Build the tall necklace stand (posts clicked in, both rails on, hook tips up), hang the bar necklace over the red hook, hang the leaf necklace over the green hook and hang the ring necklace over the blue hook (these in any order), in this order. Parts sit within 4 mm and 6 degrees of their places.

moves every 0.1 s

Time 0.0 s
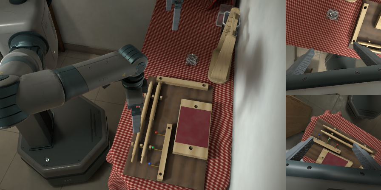C552 R488707387500600500486500599128e420619340 L530706512500600500514500401128e476652577

R499499501 L499499501
B502498495
B506494482
B512487465
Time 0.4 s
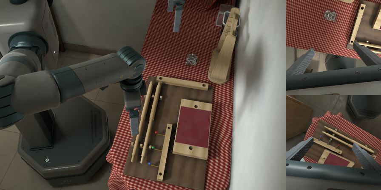C552 R487707383500600500490500599128e419619338 L532706507500600500511500401128e479652574

B518481450
R500501497 B522476438
B523473431
B523473430
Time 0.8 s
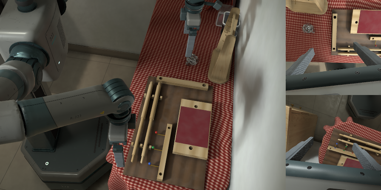C552 R479708358500600500505500600128e403619324 L544706473500600500495500400128e502652546

B522475434
B519479442
B515483455
B509490472
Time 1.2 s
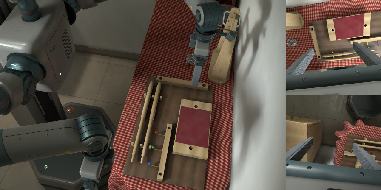C552 R465707331500600501523499597128e385619312 L548706433500600501477501403128e520652515

hold
hold
hold
hold
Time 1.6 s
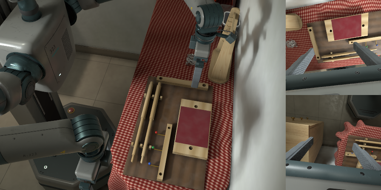C552 R464707331500600500523500597128e383619311 L548706432500600500477500403128e522652512

hold
hold
hold
hold
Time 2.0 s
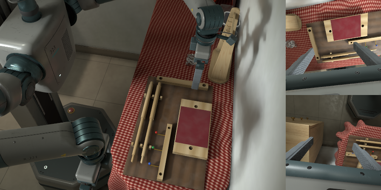C552 R464707330500600500524500597128e383619311 L548706431500600500477500403128e522652511

R499498502 L498501509
L498505516
L497510528
L495513538
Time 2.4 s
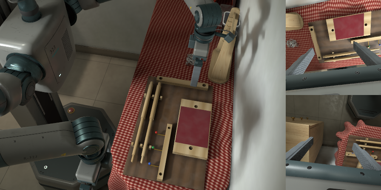C552 R464707330500600500524500597128e383619311 L548708437500600500477500403128e522653516

L494516549
L493519555
L493521559
L493521560
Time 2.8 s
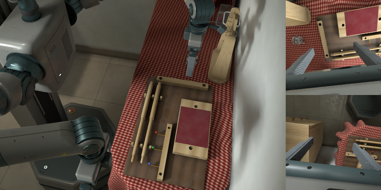C552 R464707330500600500524500597128e383619311 L546715456500600500477500403128e522657534

L493521560500499500500e488514556
L492521560e485513555
L492521560
L492521561
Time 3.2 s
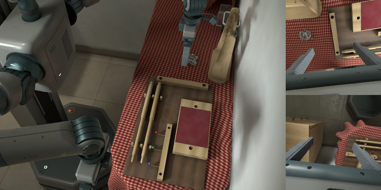C552 R464707330500600500524500597128e383619311 L544722476501600500477500403128e517662554

L493521560
L493521559
L494519555
L494517549
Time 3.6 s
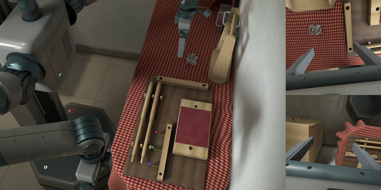C552 R464707331500600500524500597128e383619311 L543730496501600499477500403128e509668572

L495513538e481507528
L496509528
L498504516
hold
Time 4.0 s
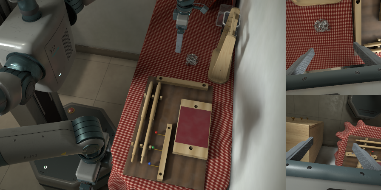C552 R464707331500600500524500597128e383619311 L542733505500600500477500403128e503670581

hold
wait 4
L498498500
hold
hold
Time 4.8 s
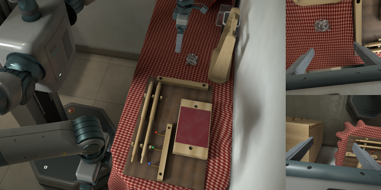C552 R464707331500600500524500597128e383619311 L542733505500600500477500403128e503670581

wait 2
R499500500
R498500499
R498501498501501499500
R498502497502501498500
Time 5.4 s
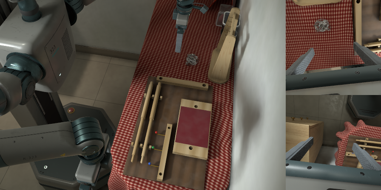C552 R464708330501600501524499597128e383619311 L542733505500600500477500403128e503670581

R497504495503501497500e491510494
R497506494504501496500e488513493
R497507493504501495500e486516491
R497509493505501495500e485520490
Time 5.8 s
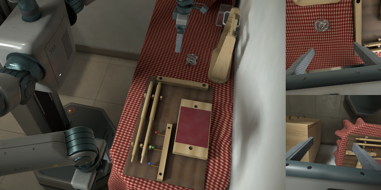C552 R463710328506600505525493597128e378624308 L541733505500600500477500403128e503670581

R497510493505501495500e483523488
R498513493506501494500e483527488
R500515494507501493500e483530487
R501518496508500493500
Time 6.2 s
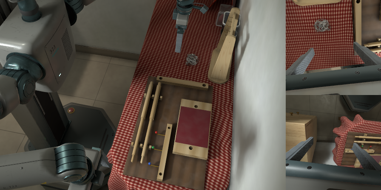C552 R463715325513598513525484595128e371633304 L541733505500600500477500403128e503670581

R503520498508499492500
R505522501508498492500
R508524505509498491500e490546486
R511525510510497491500e494550486
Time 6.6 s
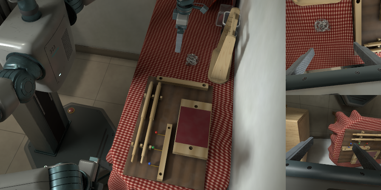C552 R465723326522595524521472594128e366647300 L541733505500600500477500403128e503670581

R515526515510496490500e498555486
R519526519509494490500e504556487
R523526525509493490500e510557488
R526525531509491490500e516557489
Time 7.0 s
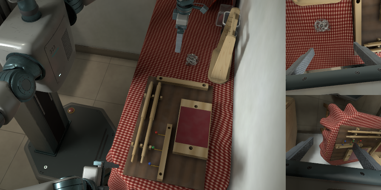C552 R471731331530589535512460591128e366665295 L541733505500600500477500403128e503670581

R530523537509490489500e523556491
R533520543509489489500e529555493 Le500500499
R535518548508488489500e536552495
R536514554507486488500e542548498
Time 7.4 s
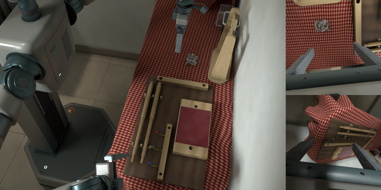C552 R484740347536579550492450586128e375684293 L541733505500600500477500403128e503670581

R537511558506485488500e546543500
R536507563505484488500e553537503
R535504566504483488500e556531505
R532500568503482488500e560525508
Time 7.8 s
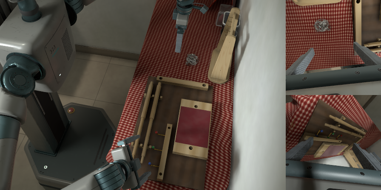C552 R496742365536572560471448580128e392697293 L542733505500600500477500403128e503670581

R530498569501481488500e562518510
R526496570500481488500e564512513
R523494569499481488500e564505515
R518493568498481488500e563498517
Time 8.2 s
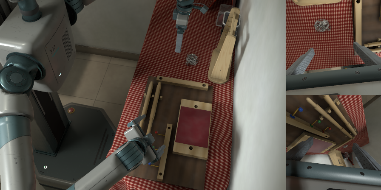C552 R507741392530566569444454569128e414702297 L542733505500600500477500403128e503670581

R515493565497481488500e561494519
R511493562495481489500e560489521
R508494558495482489500e557485523
R505495554494483489500e553479523
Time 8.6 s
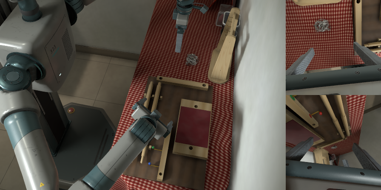C552 R511740413523567571424467556128e435699303 L542733505500600500477500403128e503670581

R502496549494484490500e549475524
R500497544493484490500e544474523
R499498539492485491500e541473524
R498500534492486491500e536474523
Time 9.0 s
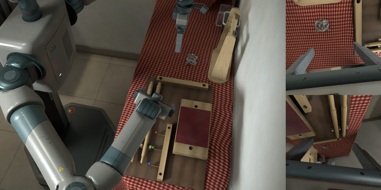C552 R512739429518570569412480543128e451690311 L542733505500600500477500403128e503670581

R498501529492487492500e533475524
R497502525493488492500e528475522
R497501521493489493500e525476522
R497502517494491494500e521478520
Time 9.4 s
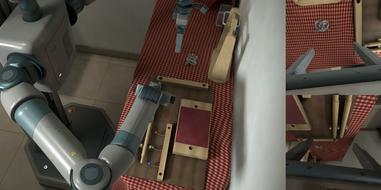C552 R512740437515575564405492531128e461681318 L542733505500600500477500403128e503670581

R498501513494492495500e518480518
R498502510495494496500e513483513
R498502508496495496500e511487512
R498502506497496497500e508490509
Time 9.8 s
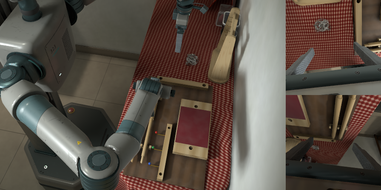C552 R511741441514578561403498524128e466674323 L542733505500600500477500403128e503670581

R498500504498497498500
hold
hold
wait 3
R498498499
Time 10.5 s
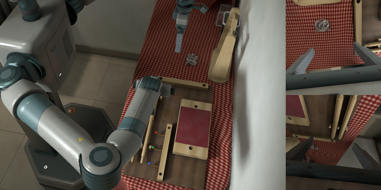C552 R511741442513579560402500522128e468672325 L542733505500600500477500403128e503670581

hold
hold
hold
R498507500500500500475
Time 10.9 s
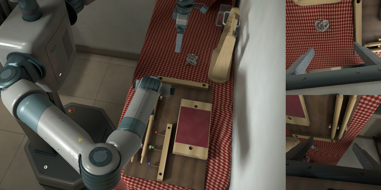C552 R511741442513579560402500522127e467672325 L542733505500600500477500403128e503670581

R498515500500500500460
R498527500500500500460
R499534500500500499460
R499533499499500499460e504520504
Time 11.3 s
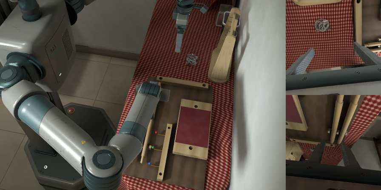C552 R511750442513579560402500522035e468677325 L542733505500600500477500403128e503670581

R499527499499500499479e504513503
R499515499
R498507500500500500500
hold
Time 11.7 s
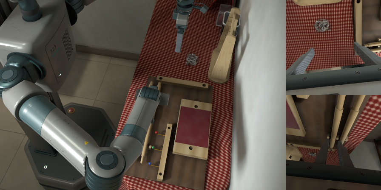C552 R511756442514579560402500522027e469680326 L542733505500600500477500403128e503670581

hold
hold
R499506500
R500514500
R499522500
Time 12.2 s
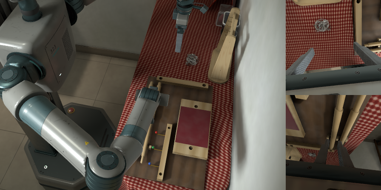C552 R511758442514579560402500522027e469682326 L542733505500600500477500403128e503670581

R499525499
R499525499
R499522499
R499514500
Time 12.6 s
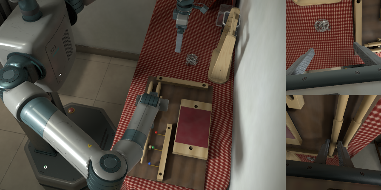C552 R511766442513579560402500522027e469688327 L542733505500600500477500403128e503670581

hold
R499501500
R499499500500500500473
hold
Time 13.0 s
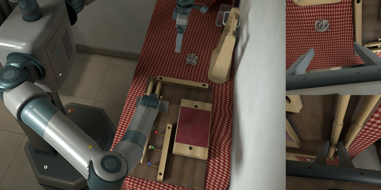C552 R511768442514579560402500522025e469689327 L542733505500600500477500403128e503670581

R499499500
hold
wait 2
R499491500
R499482499
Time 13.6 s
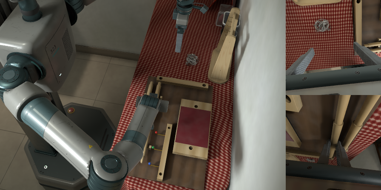C552 R511767442513579560402500522018e469689327 L542733505500600500477500403128e503670581

R499469499e500480499
R499461498498499500500e501471499
R500455494494499500500e503461503
R501455489489498501500e505456507
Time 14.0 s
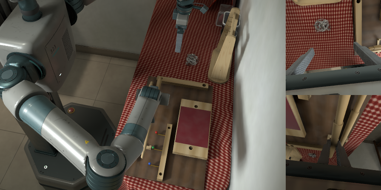C552 R511754441513581557402501521018e469680326 L542733505500600500477500403128e503670581

R503461484484497502500e508453513
R504469480481496503500e511455520
R505475478478496503500e513455526
R506477476477496503500e513458529
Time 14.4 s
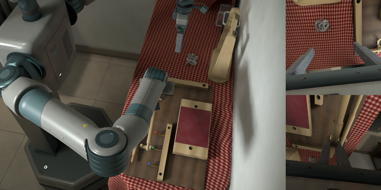C552 R513744434508592538401502517018e472664332 L542733505500600500477500403128e503670581

R505477476477496503500e512460530
R505477476477496503500e511463531
R506477476478496503500e510465532
R506478475478495502500
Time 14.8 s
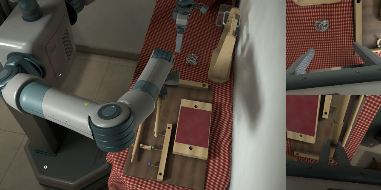C552 R515736426503599512401502511018e476650342 L542733505500600500477500403128e503670581

R508479474478494501500
R508481474478493500500
R510483473478492500500
R511485473478491499500
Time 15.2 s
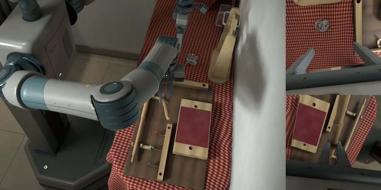C552 R518731418502599490400502504018e478641352 L542733505500600500477500403128e503670581

R512486473479489498500
R513488472480488498500e503484525
R514490472481487497500
R516492472482487497500
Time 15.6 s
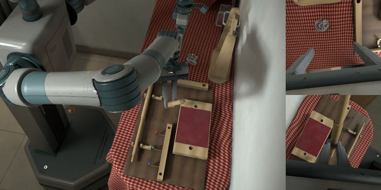C552 R523726407508593464401503487018e479635360 L542733505500600500477500403128e503670581

R517494473482486496500
R517495474483485496500
R517496474483484496500
R517496474484484496500
